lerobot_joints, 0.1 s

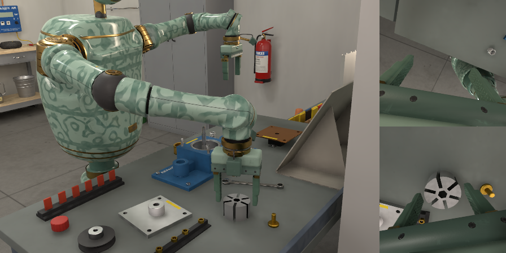R joints 86 33 -90 50 -122 95 -106, 617 -330 45, 0 0 -100, 100 8 0, 77. L joints 124 71 -110 113 136 -112 68, 420 362 212, 0 0 -100, -17 -99 0, 103. Torso joints 331. Base. Camera 822 -1116 491, -36 88 -31, 93 36 -4
{"right_j1.pos": 86.4, "right_j2.pos": 32.7, "right_j3.pos": -90.3, "right_j4.pos": 49.7, "right_j5.pos": -121.7, "right_j6.pos": 95.2, "right_j7.pos": -106.1, "right_grip.pos": 70, "left_j1.pos": 123.6, "left_j2.pos": 71.1, "left_j3.pos": -109.9, "left_j4.pos": 113.4, "left_j5.pos": 136.1, "left_j6.pos": -111.9, "left_j7.pos": 67.8, "left_grip.pos": 94, "t1.pos": 330.8, "forward.pos": 0.0, "left.pos": 0.0, "turn_left.pos": 0.0}

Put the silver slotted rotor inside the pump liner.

{"right_j1.pos": 86.5, "right_j2.pos": 32.7, "right_j3.pos": -90.3, "right_j4.pos": 49.9, "right_j5.pos": -121.7, "right_j6.pos": 95.3, "right_j7.pos": -106.0, "right_grip.pos": 48, "left_j1.pos": 123.6, "left_j2.pos": 71.1, "left_j3.pos": -109.9, "left_j4.pos": 113.4, "left_j5.pos": 136.1, "left_j6.pos": -111.9, "left_j7.pos": 67.8, "left_grip.pos": 94, "t1.pos": 330.8, "forward.pos": 0.2, "left.pos": 0.0, "turn_left.pos": 0.0}
